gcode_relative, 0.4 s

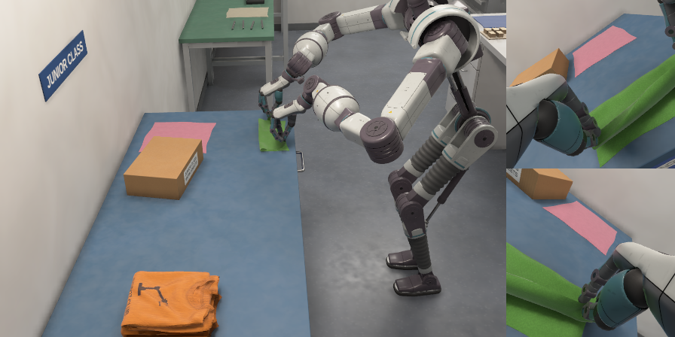R 691 -115 854, 9 0 -100, 99 5 9, 0, tips 21 47 153, 34 61 154, 5 60 154. L 640 124 860, 9 0 -100, -100 2 -9, 0, tips 20 -53 153, 31 -62 155, 6 -64 154. Base. Camera 682 2127 1892, 4 -86 -51, -100 -2 -4

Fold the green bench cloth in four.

T1 G91 G1 X7.4 Y0.2 Z14.4 A0.4 B-10.9 C-0.1 S0.0
T2 G91 G1 X12.0 Y0.5 Z18.5 A0.0 B-10.9 C0.1 S0.5
